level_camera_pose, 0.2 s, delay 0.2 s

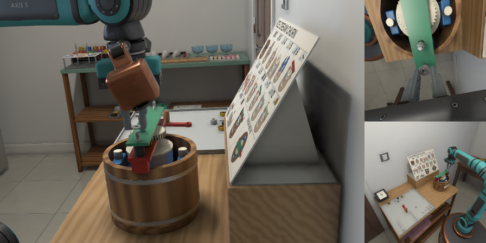R -104 233 706, 0 100 1, 100 0 -2, 19. Camera 1284, -2 32 95, 100 7 0
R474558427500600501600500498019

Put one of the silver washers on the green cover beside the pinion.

R474559426501599511600499497000
